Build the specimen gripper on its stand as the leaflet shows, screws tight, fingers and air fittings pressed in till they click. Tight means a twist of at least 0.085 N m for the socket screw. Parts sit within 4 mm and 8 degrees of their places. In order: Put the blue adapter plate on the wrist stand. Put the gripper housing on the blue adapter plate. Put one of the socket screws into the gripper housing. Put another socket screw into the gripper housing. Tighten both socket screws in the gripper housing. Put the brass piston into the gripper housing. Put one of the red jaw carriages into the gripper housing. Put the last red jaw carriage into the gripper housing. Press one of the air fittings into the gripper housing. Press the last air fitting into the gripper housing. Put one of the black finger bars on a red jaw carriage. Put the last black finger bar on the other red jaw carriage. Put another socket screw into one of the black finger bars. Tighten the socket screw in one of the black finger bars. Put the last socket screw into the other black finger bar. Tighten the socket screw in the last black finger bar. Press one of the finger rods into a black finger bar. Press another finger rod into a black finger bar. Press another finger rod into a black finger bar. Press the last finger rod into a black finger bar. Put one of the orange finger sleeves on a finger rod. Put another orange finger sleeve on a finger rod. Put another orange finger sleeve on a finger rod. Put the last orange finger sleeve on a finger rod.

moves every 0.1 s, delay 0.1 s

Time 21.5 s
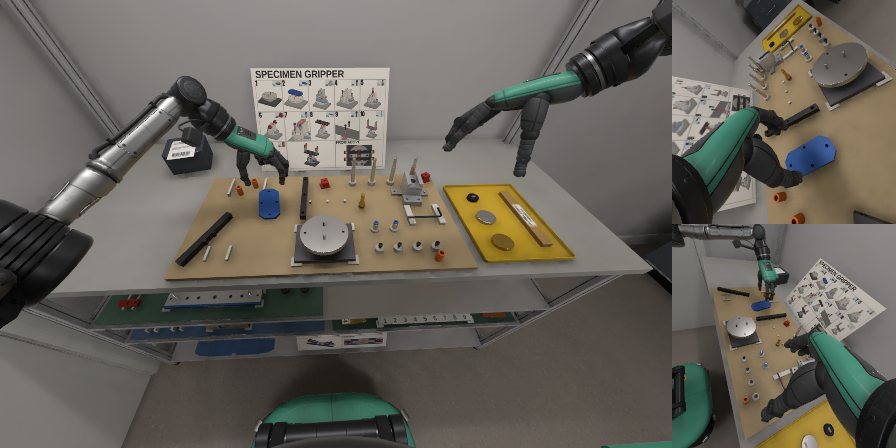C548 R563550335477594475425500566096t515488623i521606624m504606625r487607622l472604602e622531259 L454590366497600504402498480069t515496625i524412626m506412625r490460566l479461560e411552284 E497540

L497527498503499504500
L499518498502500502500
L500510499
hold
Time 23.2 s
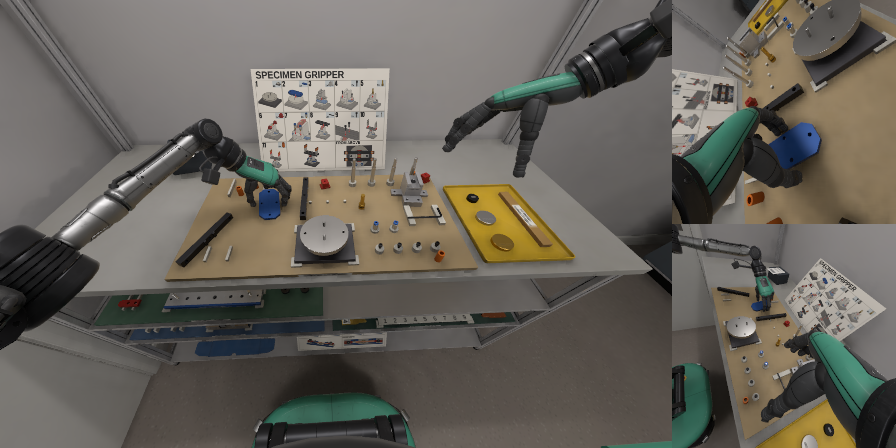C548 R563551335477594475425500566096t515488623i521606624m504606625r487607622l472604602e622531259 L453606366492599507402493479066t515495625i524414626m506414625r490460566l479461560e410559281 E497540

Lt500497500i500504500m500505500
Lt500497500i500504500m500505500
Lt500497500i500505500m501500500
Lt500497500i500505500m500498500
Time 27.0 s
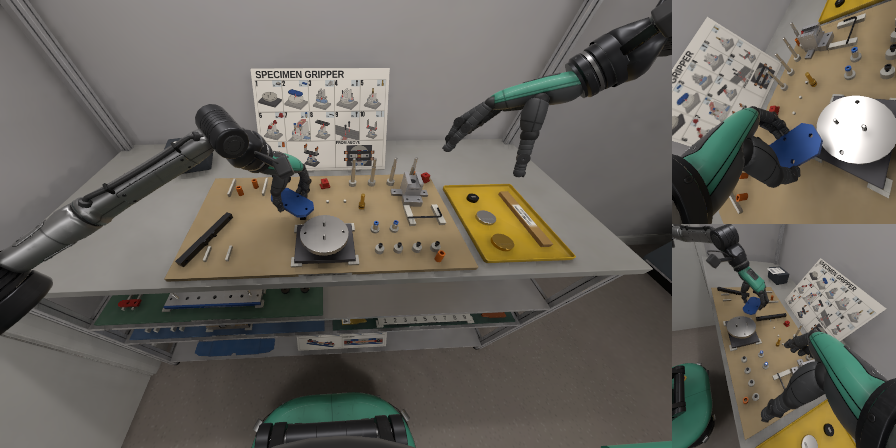C548 R563550335477594475425500566096t515488623i521606624m504606625r487607622l472604602e622531259 L475588348495600500444498417052t515489624i524422625m506422625r490457556l478458551e400558275 E497540

L516500486499483499500
L517500486499483499500
L518500485500483499500
L517499485501483499500e514502508
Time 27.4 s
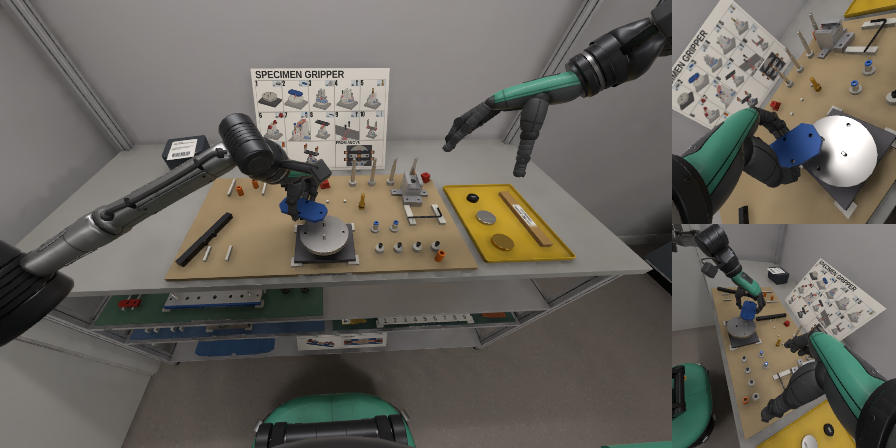C548 R563550335477594475425500566096t515488623i521606624m504606625r487607622l472604602e622531259 L482588342497600499467498406052t515489624i524422625m506422625r490457556l478458551e404560277 E497540

L517499486501484499500
L516499487501484499500
L514501487500485499500
L512502490500487499500t502488499
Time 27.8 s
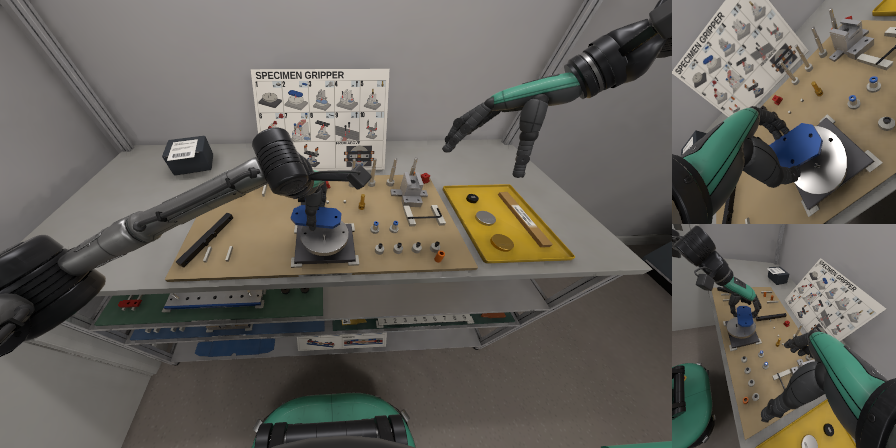C548 R563551335477594475425500566096t515488623i521606624m504606625r487607622l472604602e622531259 L489588336499600500491500400052t515489624i524422625m506422625r490457556l478458551e411562280 E497540

L508505493500492500500
L504507496
hold
L500501500500500500500
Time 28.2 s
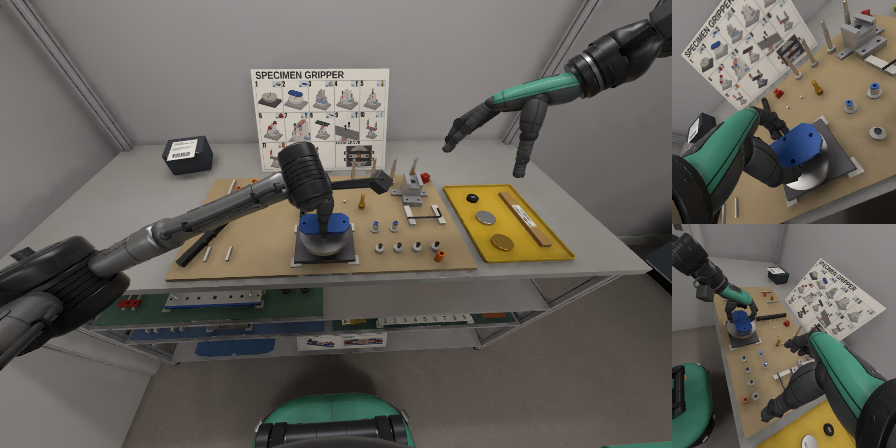C548 R563551335477594475425500566096t515488623i521606624m504606625r487607622l472604602e622531259 L493591333500600500504500400052t516489624i524422625m506422625r490457556l478458551e416565282 E497540

hold
hold
hold
L499502500500501500500
L499504500500502500500
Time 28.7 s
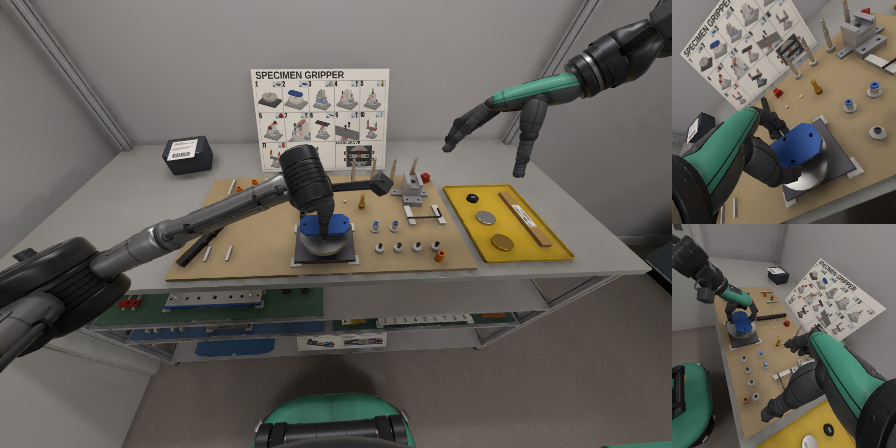C548 R563551335477594475425500566096t515488623i521606624m504606625r487607622l472604602e622531259 L493591333500600500504500400052t516489624i524422625m506422625r490457556l478458551e416565282 E497540

L499505500
L499505500
L500505499
L500505499
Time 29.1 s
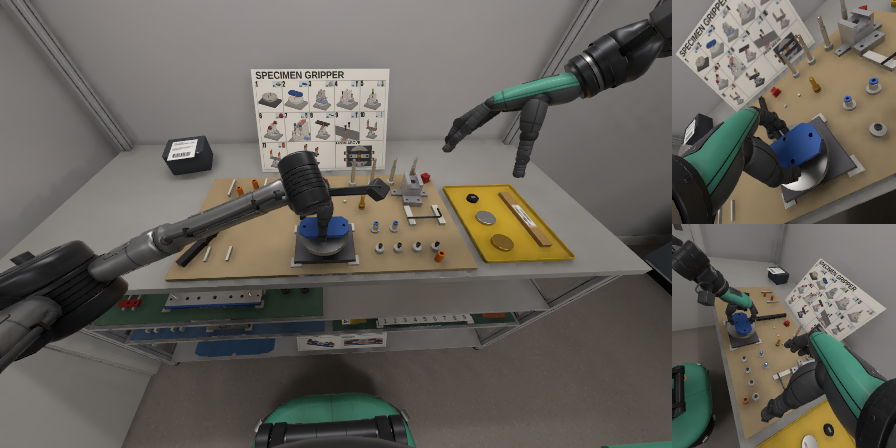C548 R563551335477594475425500566096t515488623i521606624m504606625r487607622l472604602e622531259 L493593333500600500503500400052t516489624i524422625m506422625r490457556l478458551e415566281 E497540

L500505500
L500504501
L500504500
L500504500t500488499
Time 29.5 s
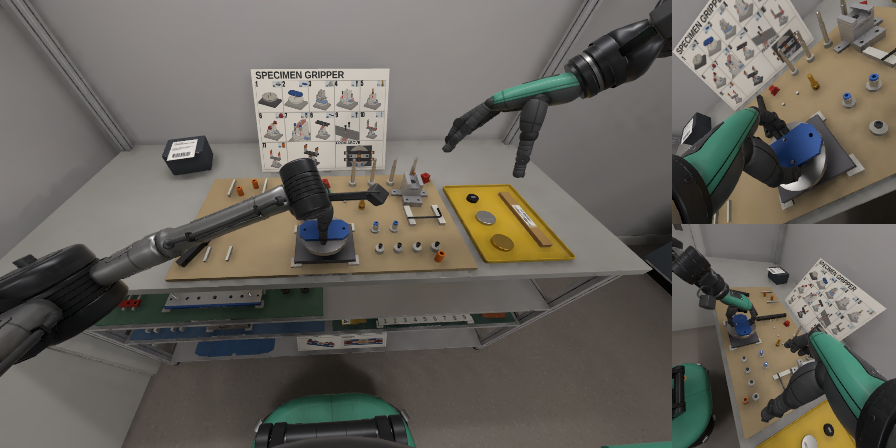C548 R563551335477594475425500566096t515488623i521606624m504606625r487607622l472604602e622531259 L493596333499600500503500400052t516489624i524422625m506422625r490457556l478458551e415567280 E497540

L500503500
hold
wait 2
L500503499501500500500
hold
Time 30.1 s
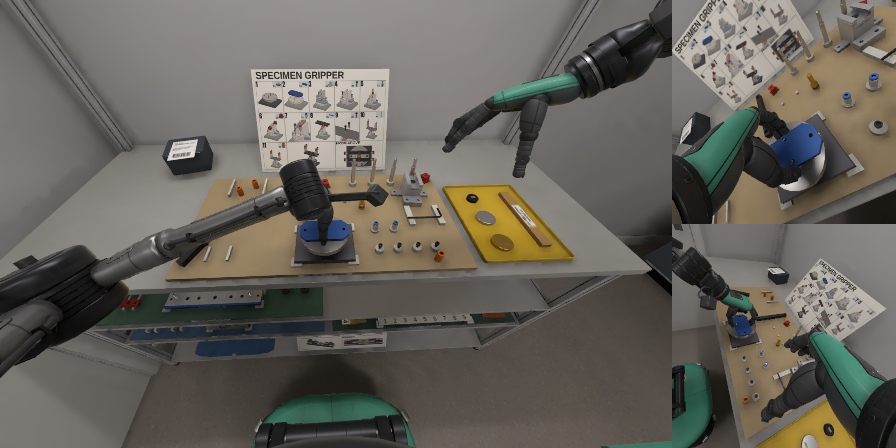C548 R563551335477594475425500566096t515488623i521606624m504606625r487607622l472604602e622531259 L493596333500600499503499400052t516489624i524422625m506422625r490457556l478458551e415567280 E497540

hold
L500502500
L500501500t500491500i499505500m500503500
Lt500497500i500502500m500501500
Lt500501500i500499500m500499500
Lt500501500i500498500
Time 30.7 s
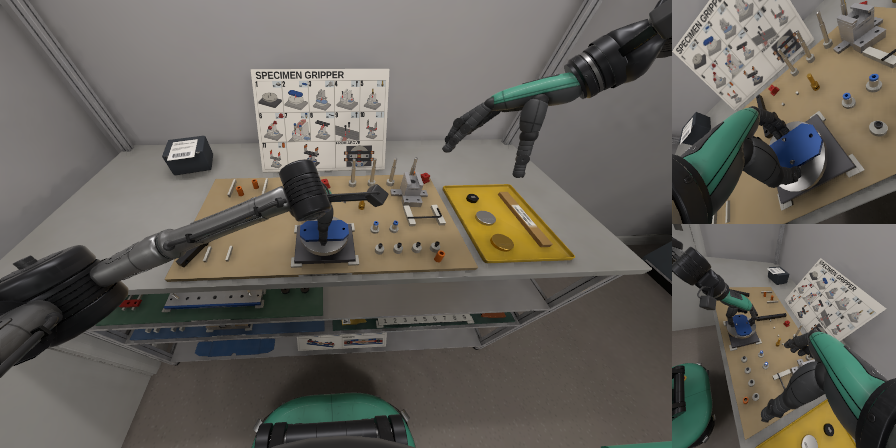C548 R563551335477594475425500566096t515488623i521606624m504606625r487607622l472604602e622531259 L493596333500600500503500400053t516490624i524422625m506422625r490457556l478458551e415567280 E497540

Lt500502500i500498500m500498500
Lt500502500i500497500m500497500
Lt500504500i500496500m500496500
Lt500504500
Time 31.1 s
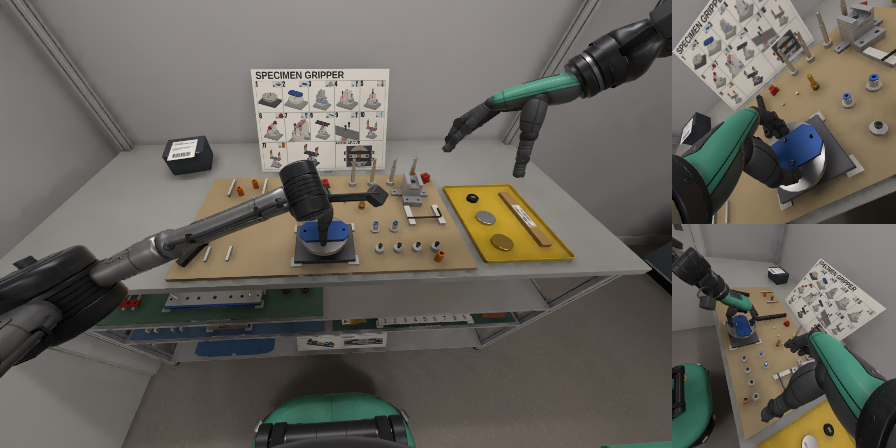C548 R563551335477594475425500566096t515488623i521606624m504606625r487607622l472604602e622531259 L493596333500600500503500400057t516491624i524419625m506419625r490457556l478458551e415567280 E497540

Lt500504500
Lt500504500
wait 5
Ri501500500r500492501l500498501
Ri502500500m501500500r500462496l502480507 Lt500501499
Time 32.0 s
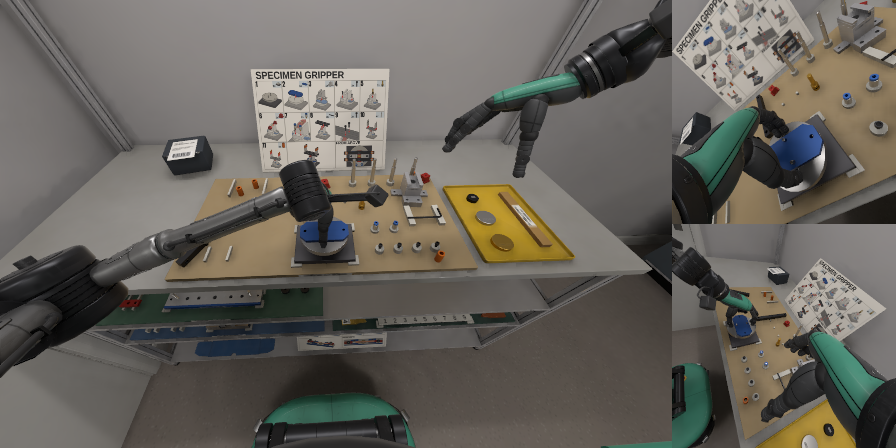C548 R563551335477594475425500566096t515488623i521606624m504606625r487607622l472604602e622531259 L493596333500600500503500400064t516495624i524417625m506417625r490457556l478458551e415567280 E497540

Ri502500500m502500500r502437471l505449498
Rm502500500r502448450l507439471
Rr502475452l505460452
Rr501496474l502487464 Lt500499501
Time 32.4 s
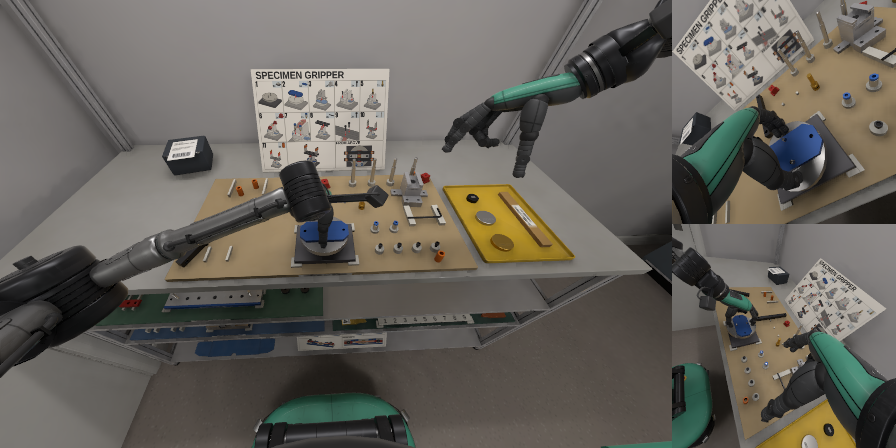C548 R563551335477594475425500566096t515488623i523606624m506606625r489541582l478542588e622531259 L493596333500600500503500400065t516496624i524417625m506417625r490457556l478458551e415567280 E497540

Rl500500483
Lt500498501
R500501502500503499500t500505501i500491501m500494500r500500499l500501497 L499495500
R499504505500509498500t500511501i500486501m500489500 L497486500500501500500
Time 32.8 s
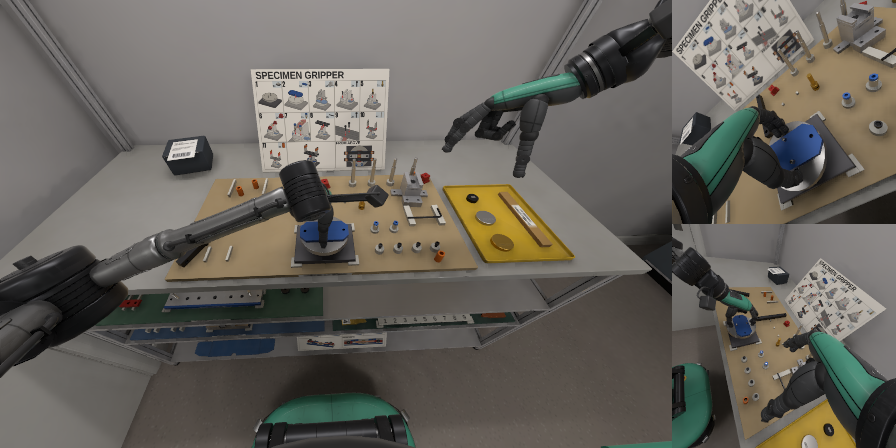C548 R563551335477594475425500566096t515488623i523605624m506606625r490540567l478538561e622531259 L493596333500600500503500400063t516495625i524417625m506417625r490457556l478458551e415567280 E497540

R498508509501516498500t500511501i501486500m500488500 L487480499500504498500t500498500i500499500m500498500r500501502l500501502e483490497
R497512513502524497500t500513500i501489500m500488500 L469480498500510495500t499498500i500498500r500501504l501502503
R496514516502529496500t500512500i500495500m500488500 L455482497499514494500r500503505l501502506
R495513517503530496500t500506500i500494500m500490500 L448483497499515493500r500501506l500500504
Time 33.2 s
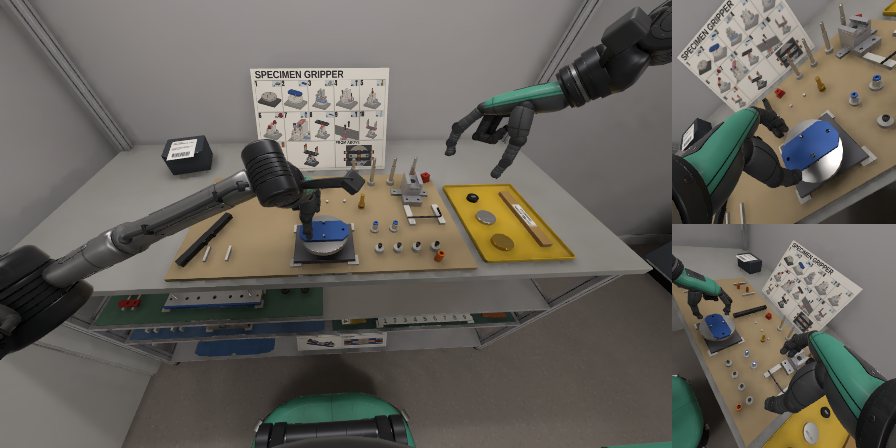C548 R562555340475595482447502585071t515503624i524587625m506591625r490540566l478539560e623531256 L484588332504600500493500400063t516493625i524415625m506415625r490459559l478460553e407563277 E497540

R496514517503530495500t500506500m500495500 L447483498499516492500t500499500l500500503
R497515517503531495500t500505500i500498500r500500499l501500500 L448483498498516493500r500499503l500500502
R496515518502531496500t501516499i499493500m500494499r500500498l501500498 L449483498497516493500r500500502
R496516519500531496500t500501500i500499500m500499500r500501500l501500500 L448483498497516493500r500500502l500500501
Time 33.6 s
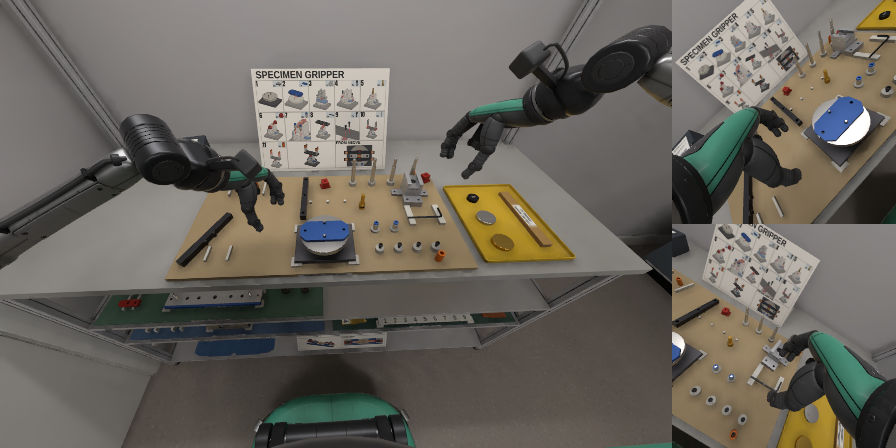C548 R561561348476597497489501599057t515511624i524583625m506584625r490540566l479539559e623532257 L462581331514599496470500405062t515492625i524415625m506415625r490459564l478460558e386556259 E497540

R495516519499531495500e487499526 L447483499497516493500l500500501
R494516519499531494500r500500501l500500501 L447483499496516493500r500500501
R495515520499531494500 L448483499496516493500
R495516520499531495500 L450484499496515494500l501501501
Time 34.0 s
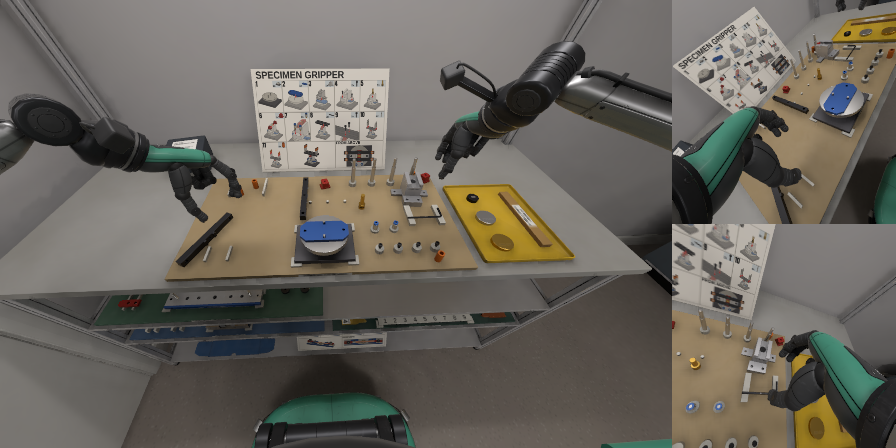C548 R559569357483598504534502594055t515512624i524582625m506582625r490540566l479539559e618532267 L440573330522597487448500415062t515492625i524415625m506415625r490460566l478460559e377548246 E497540

R495516519499531495500 L458486499496513495500
R495516519498531495500 L469490499497510496500
R496516519497531496500e462501535 L482494499498506498500e501498504
R496516519496531497500 L492498499e500497503
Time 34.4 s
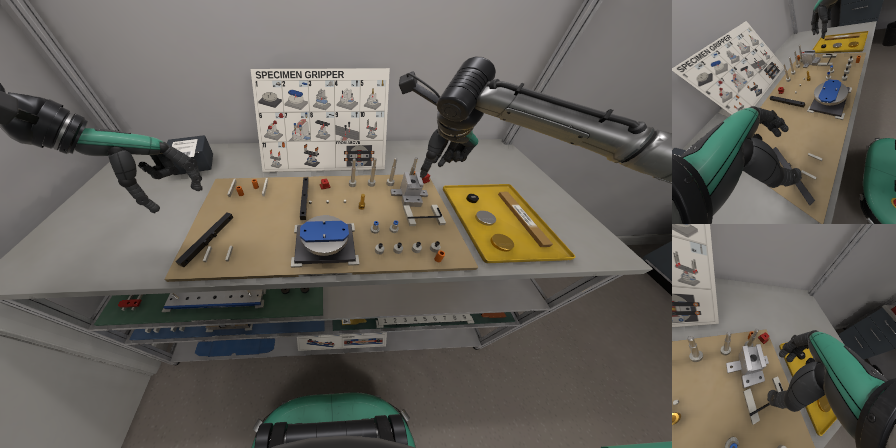C548 R557575365491599507572501569056t515511624i524582625m506583625r490540566l479539560e606534282 L424568329526594479434502425062t515492625i524415625m506415625r490460566l479461560e376546244 E497540

R496515519496531497500 L498500500499501501500e500498501
R495516519496531497500 L500500500e501500502
R495516519496530498500
R496515517496527498500
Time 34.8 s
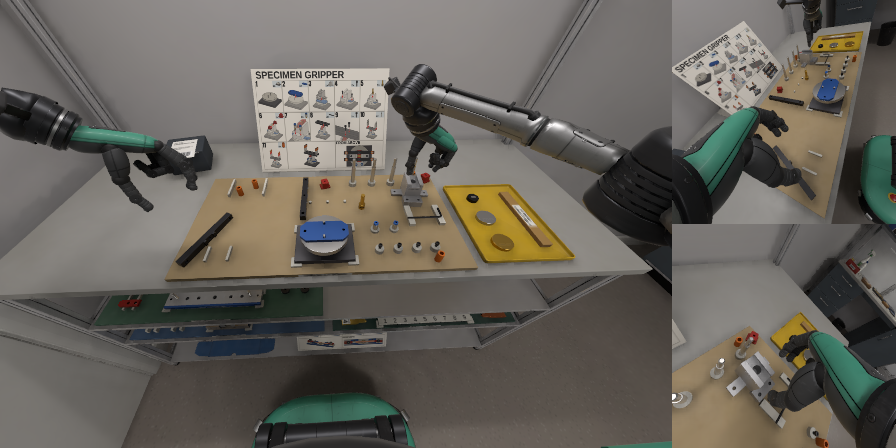C548 R556582374497600504596501529056t515511624i524582625m506583625r490540566l479539560e586535295 L423568329525594478433501426062t515492625i524415625m506415625r490460566l479461560e376545245 E497540

R496514514497523498500
R497513509498516498500
R499512504499509499500
R500507501
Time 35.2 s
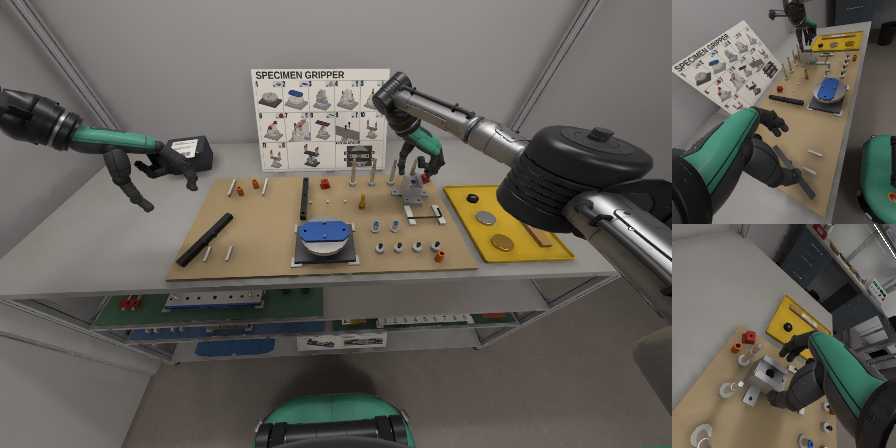C548 R555588380500600500600500500056t515511624i524582625m506583625r490540566l479539560e564538301 L423568329525594478433501426062t515492625i524415625m506415625r490460566l479461560e377546245 E497540

hold
hold
hold
R502510501
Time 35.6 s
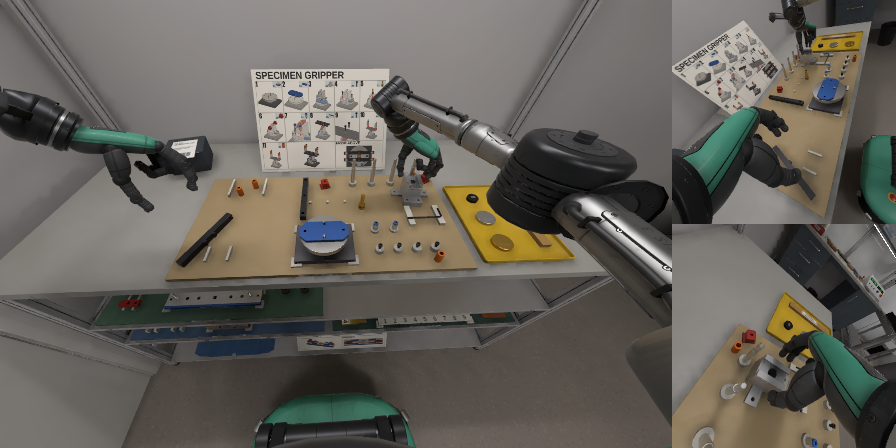C548 R554589380500600500600500498056t515511624i524582625m506583625r490540566l479539560e561538301 L423568329525594478433501426062t515492625i524415625m506415625r490460566l479461560e376546245 E497540

R503519501501501500500
R502521500
R501517500
R500509500
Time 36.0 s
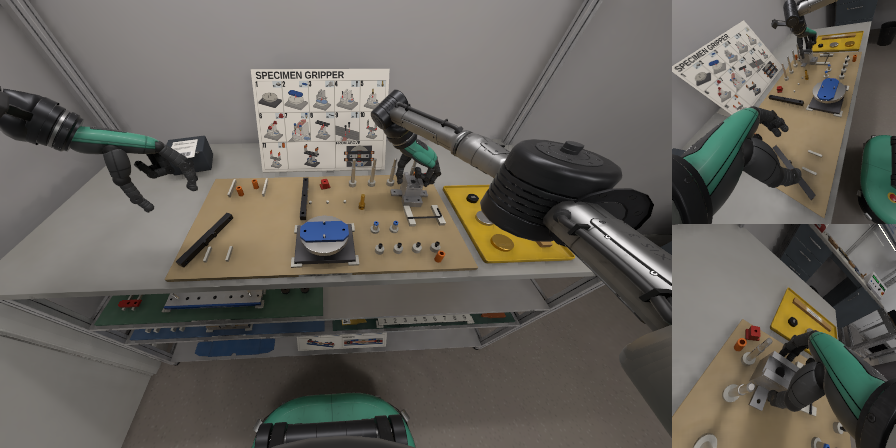C548 R555597380500600501600500497056t515511624i524582625m506583625r490540566l479539560e560541301 L423568329525594478433501426062t515492625i524415625m506415625r490460566l479461560e376546245 E497540

hold
hold
Rt500504500i500497500m500497500
R501500500t500506500i500495500m500495500
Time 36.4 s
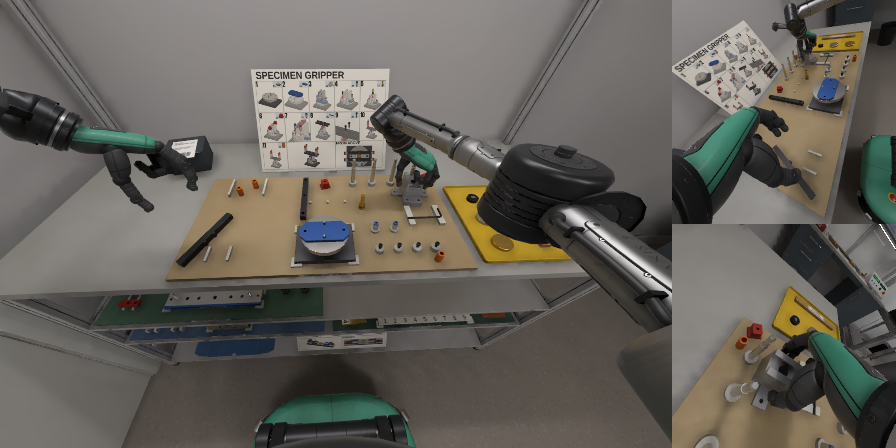C548 R555598380500600501600500497056t515511624i524582625m506582625r490540566l479539560e560542301 L423568329525594478433501426062t515492625i524415625m506415625r490460566l479461560e377546245 E497540

Ri500495500m500495500
Rt500504500i500495500m500495500
Rt500504500i500495500m500495500
Rt500504500i500495500m500495500
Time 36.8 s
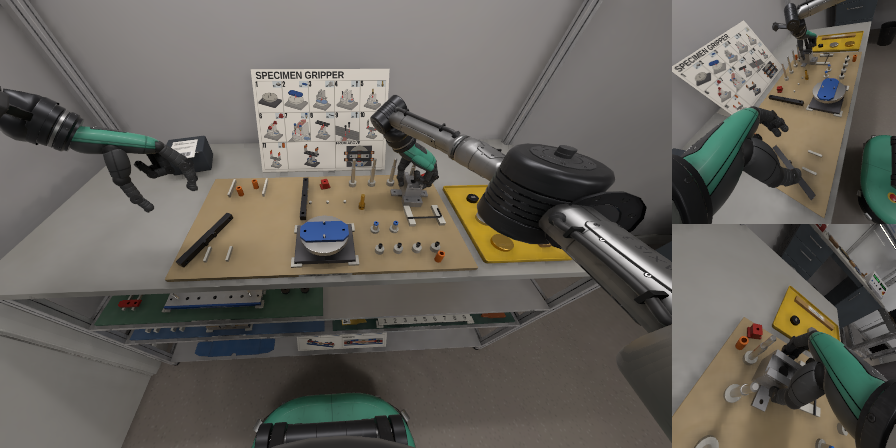C548 R555598380500600501600500497043t515517624i524576625m506576625r490540566l479539560e560543301 L423568329525594478433501426062t515492625i524415625m506415625r490460566l479461560e377546245 E497540

Rt499500500i500501500m500498500
Rt501512498i499495499m500495498r500500499l500500499
Rt502526493i499488497m500489496r500500497l500500497
Rt503535489i498482496m500484494l501500497
Rm499484494r500500497
Rt503534489i498481496m499482494r500500497l501501498
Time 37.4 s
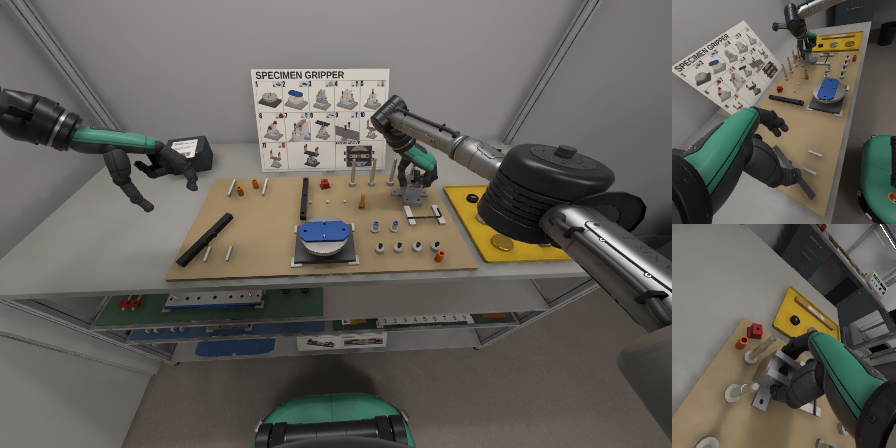C548 R555598380500600501600500497038t515521624i524574625m506574625r490540564l479539557e560543301 L423568329525594478433501426062t515492625i524415625m506415625r490460566l479461560e377546245 E497540

R500498499r500500497l500500498
R500493499r500500497l500500498
R500488500r500500497l500500498
R500485500
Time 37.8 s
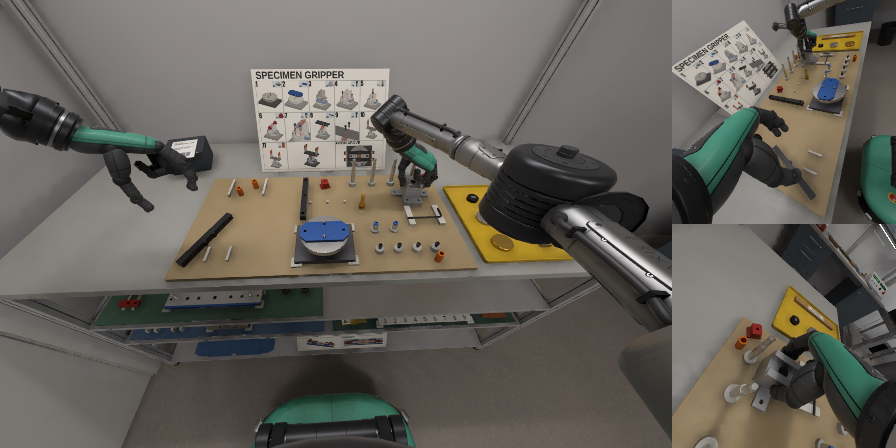C548 R555598380500600501600500497038t515520624i524573625m506573625r490540560l479540555e560542301 L423568329525594478433501426062t515492625i524415625m506415625r490460566l479461560e376546245 E497540

R500485499t503535488r500501498l500501498
R500489499
hold
Rr499501499l500501499
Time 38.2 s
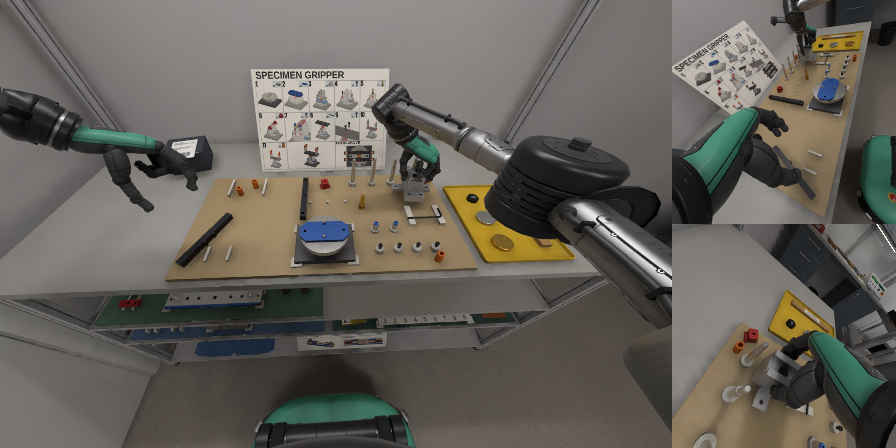C548 R555593380500600501600500497038t515520624i524573625m506573625r490540558l479541552e561540301 L423568329525594478433501426062t515492625i524415625m506415625r490460566l479461560e376546245 E497540

hold
R500497500
R500488499r500501499
R497479497
R487476489
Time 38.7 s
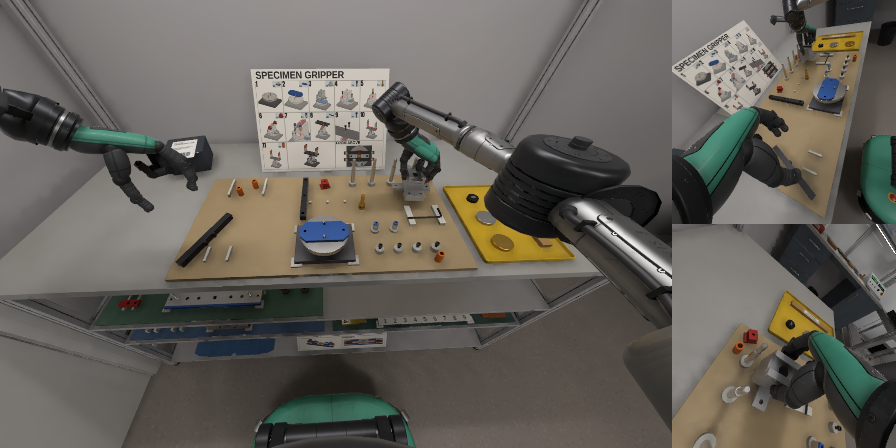C548 R555591380500600501600500497038t515520624i524573625m506573625r490541557l478542551e561540301 L423568329525594478433501426062t515492625i524415625m506415625r490460566l479461560e376546245 E497540

R474478480500499501500e514492499
R465484473e512492499
R461491469500499500500e506490500
R459494468500498500500e501484500
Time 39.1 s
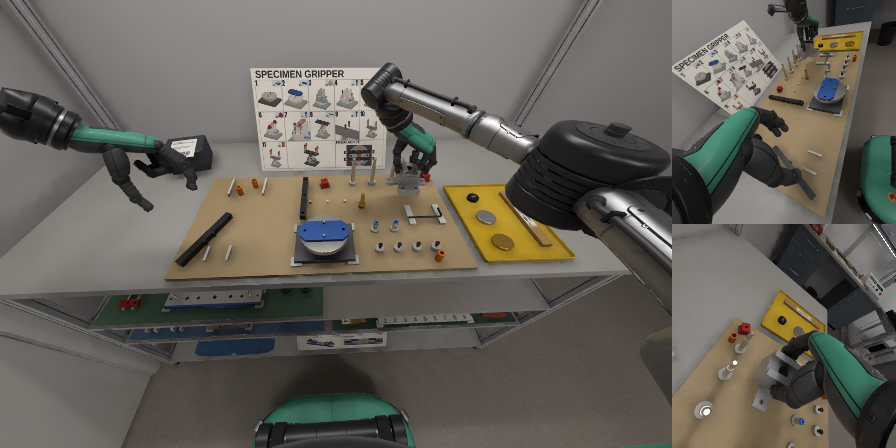C548 R546583372499600501600501498038t515520624i524573625m506573625r490542556l478542551e566536301 L423567329525594478433501426062t515492625i524415625m506415625r490460566l479461560e376546245 E497540

R459496467499498500500e494480501
R459495467e489480501
R459495467498499500500e484482501
R459495468499498501500e483484501
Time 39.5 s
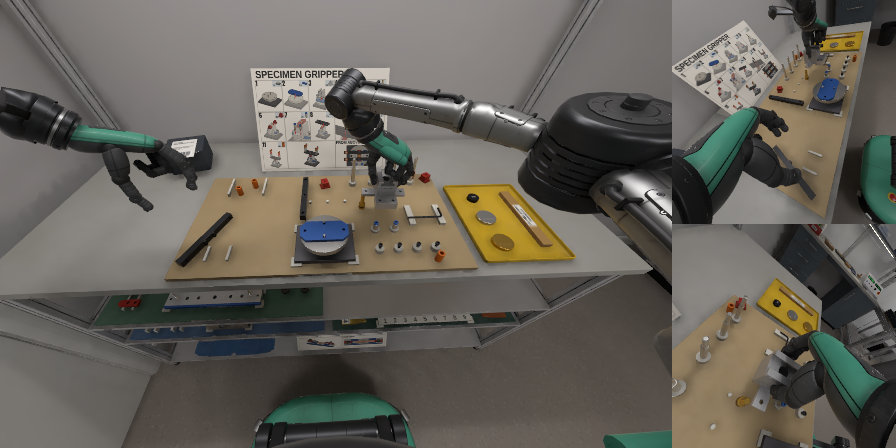C548 R529582359500600502600500501038t515520624i524573625m506573625r490542556l478542551e565529301 L423567329525594478433501426062t515492625i524415625m506415625r490460566l479461560e376546245 E497540

R459495468e481485500
R459496467499499500500e476488500
R459495467499499500500e474488499
R459496469499498501500e472484497
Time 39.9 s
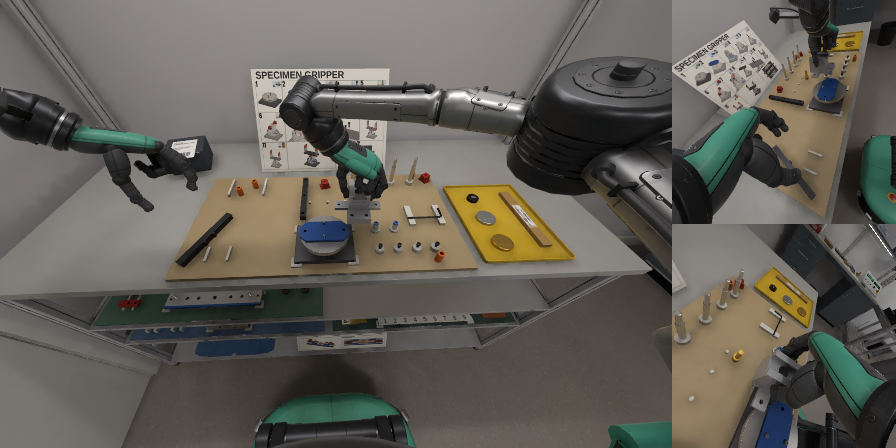C548 R511581345500600501600500503038t515520624i524573625m506573625r490542556l478542551e557523301 L423568329525594478433501426062t515492625i524415625m506415625r490460566l479461560e376546245 E497540

R463496472e471478494
R473500478499499500500e476481493
R484504486e483489495
R493504494e492497498
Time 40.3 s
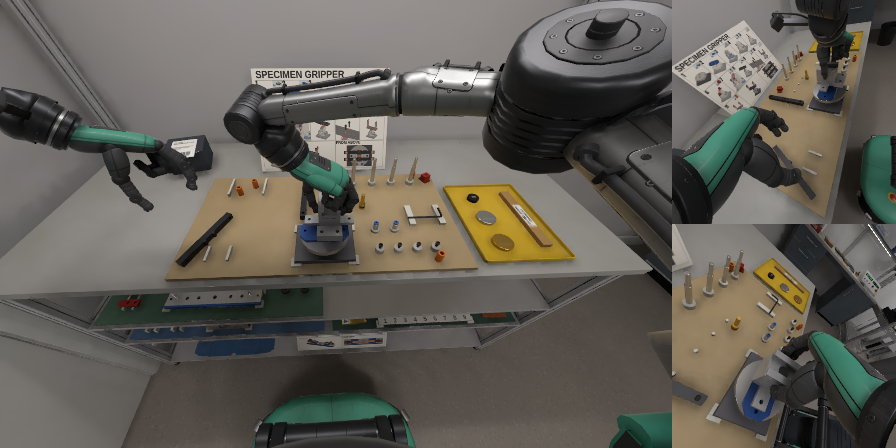C548 R496580333500600500600500504038t515520624i524573625m506573625r490542556l478542551e545515299 L423568329525594478433501426062t515492625i524415625m506415625r490460566l479461560e377546245 E497540

Re498498499
hold
hold
hold
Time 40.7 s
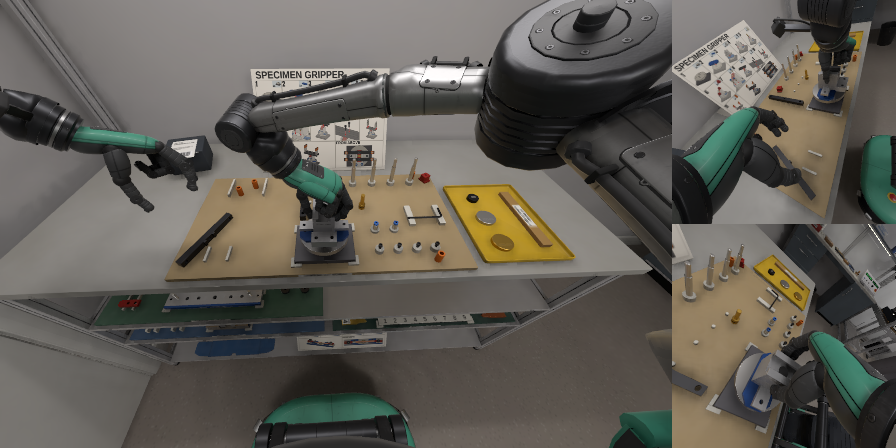C548 R495582332500600500600500505038t515520624i524573625m506573625r490542556l478542551e543514298 L423568329525594478433501426062t515492625i524415625m506415625r490460566l479461560e376546245 E497540

hold
hold
R500498500
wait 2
R500498499
R500500499
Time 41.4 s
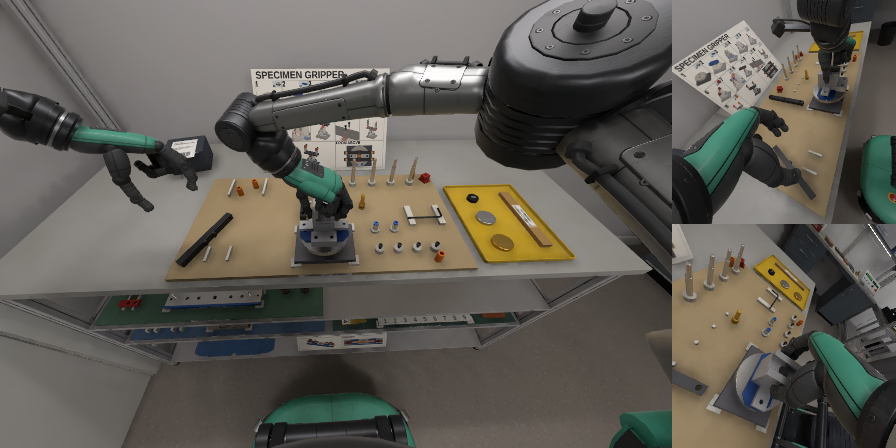C548 R494582332500600500600500505038t515520624i524573625m506573625r490542556l478542551e543514298 L423568329525594478433501426062t515492625i524415625m506415625r490460566l479461560e377546245 E497540

R499502499500499500500
R499504499
R500504499
R501504500e502507502
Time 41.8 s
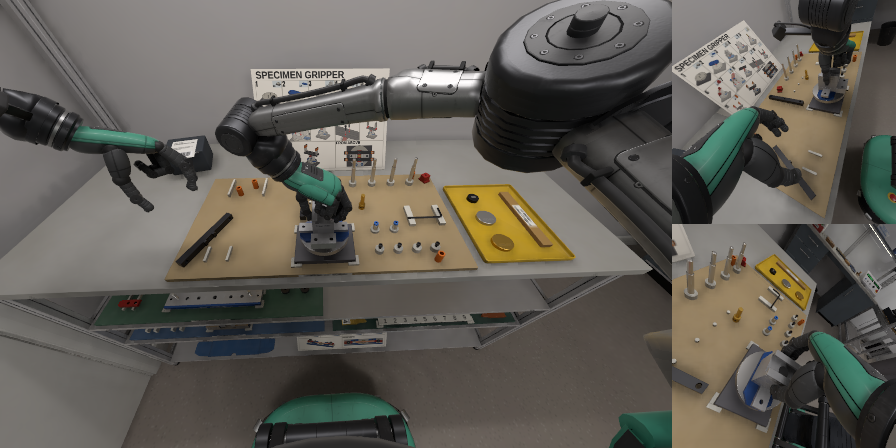C548 R494584331500600500600500505038t515520624i524573625m506573625r490542556l478542551e543515298 L423568329525594478433501426062t515492625i524415625m506415625r490460566l479461560e377546245 E497540

R500504500
R500502500
hold
R500499499
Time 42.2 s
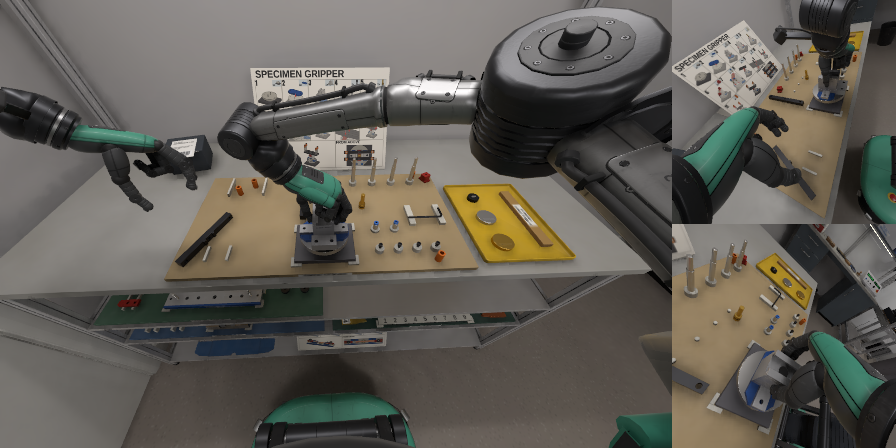C548 R494585331500600500600500505038t515520624i524573625m506573625r490542556l478542551e543517299 L423567329525594478433501426062t515492625i524415625m506415625r490460566l479461560e376546245 E497540

hold
R500500499t504532490i498483496m500485495r500501499
Rt501515497i499492498m500493498r500501500
Rt500499500i500501500m499500500r500499500
Rm500501500r500499500
Rt500499500i500501500m500501500
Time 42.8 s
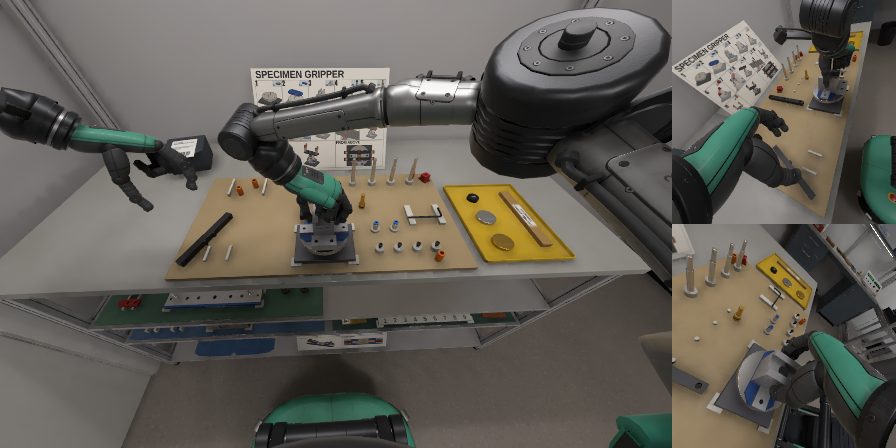C548 R494585331500600500600500505041t515519624i524575625m506575625r490542556l478542551e543517299 L423567329525594478433501426062t515492625i524415625m506415625r490460566l479461560e376546245 E497540

Rt500499500i500502500m500502500
Rt500497500i500504500m500504500
Rt500494500i500505500m500505500r500499502l500499501
Rt500496500i500502500m500503500r500499506l501498505
Rt500499500m501500500r500499505l500499504
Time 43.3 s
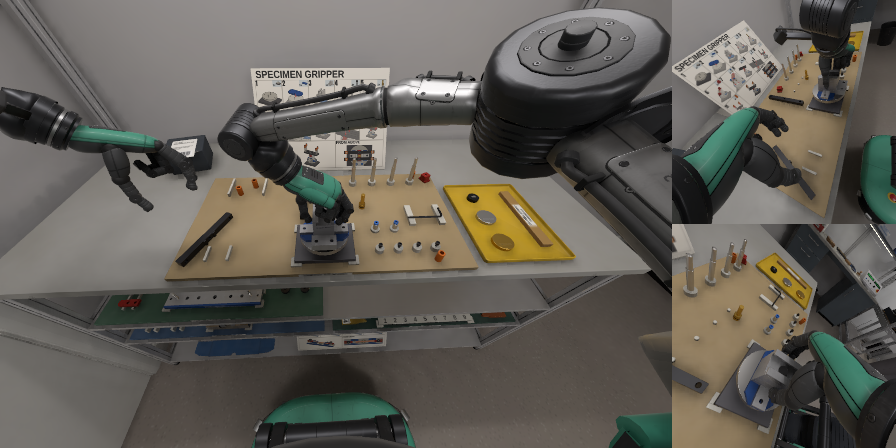C548 R494585331500600500600500505050t515514624i524580625m506580625r490541557l478541552e543517299 L423567329525594478433501426062t515492625i524415625m506415625r490460566l479461560e377546245 E497540

Rm500499500l500499503
Rt500501500r500500502l500500502
Rr500500502
Rr500500502l501500502
Rr500500502
Rr500500502l500500502
Rr500500502 Lt500501500i499498501m500502500
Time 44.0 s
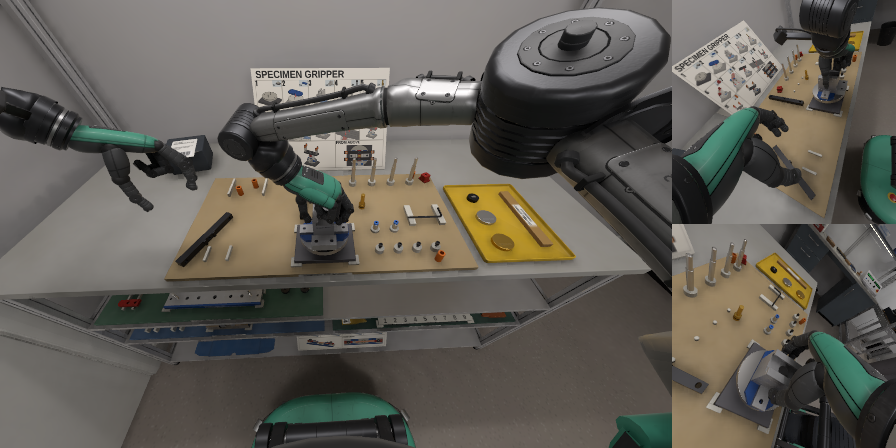C548 R494585331500600500600500505050t515514624i524579625m506579625r490540565l479539558e543517299 L423567329525594478433501426062t515492625i524415625m506415625r490460566l479461560e377546245 E497540

Lt500506500i497492501m499515494
Lt500513500i494486500m498532478
Lt500517499i494484498m499535461
Lt500514498i494489497m501523459
Li497495498
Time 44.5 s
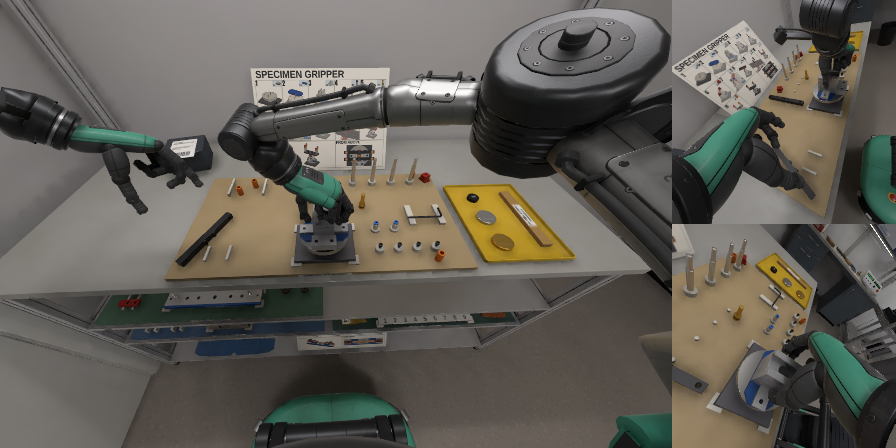C548 R494585331500600500600500505050t515514624i524579625m506579625r490540566l478540559e543517299 L423567329525594478433501426066t515505625i518399626m505448601r490460566l479461560e377546245 E497540

Lm501502490
Lm501501497
hold
hold
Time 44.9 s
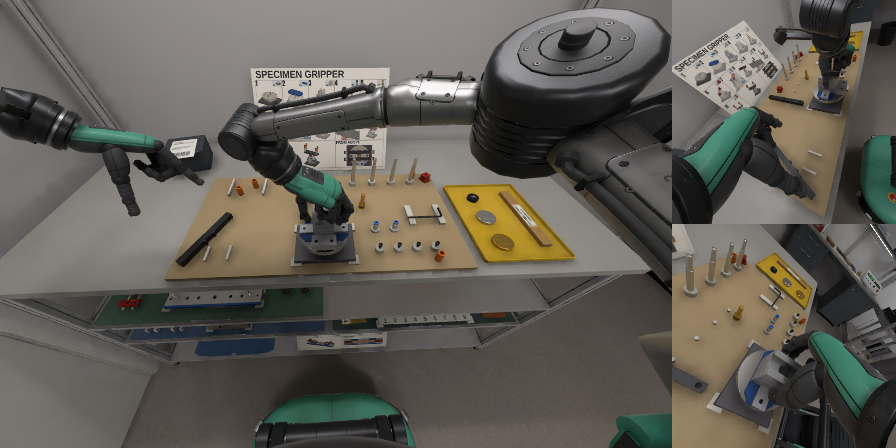C548 R494585331500600500600500505050t515514624i524579625m506579625r490540566l478540559e543517299 L423567329525594478433501426070t515512623i515398625m506457575r490460566l479461560e376546245 E497540

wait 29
R500490500 L509502499501499500500t500491502i500504501
R500479500e499484496 L519505499501498501500t500485502i500510501
R502470499e500475494 L531508499502498502500t500485499i500510500
R505468499500498500500e502470491 L540509499503497503500t500489495i500507498
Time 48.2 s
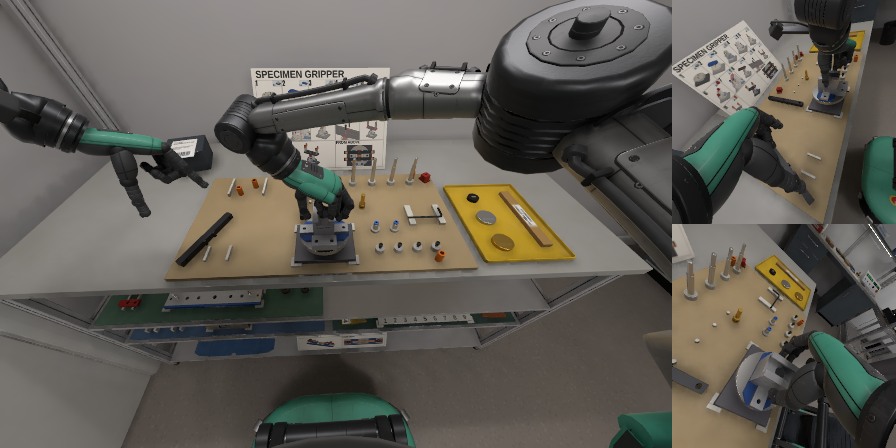C548 R494581331500600500600500505050t515514624i524579625m506579625r490540566l478540559e543514298 L427569329525594479434501425059t515504625i515404627m507457575r490460566l479461560e377546244 E497540

R518477500501488501500e521468491 L545512498503497503500t500491489i500507490
R532488502502478503500 L546511498503497503500t501489484i500511483
R541494503503472504500 L548510499503497503500t501490487i501510484
R545497502503470504500 L549508499504496503500t501488492i501510491
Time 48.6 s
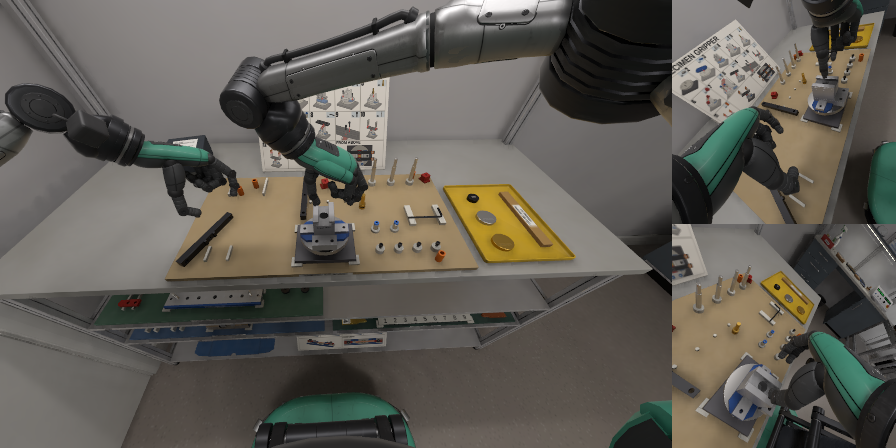C548 R502572332498600501597502522050t515514624i524579625m506579625r490540566l478540559e553502295 L445574329522596483437501422036t516488614i516418616m507457575r490460566l479461560e379549248 E497540

R545498501503470504500 L549506499504496503500t500490498i501510498
R544498501503470504500 L548504498503496503500t501489499i501511500
R544498502503470504500 L547502499503497503500i501511500
R545499502503470504500 L548502499504497504500t501495500i501505500e523507530
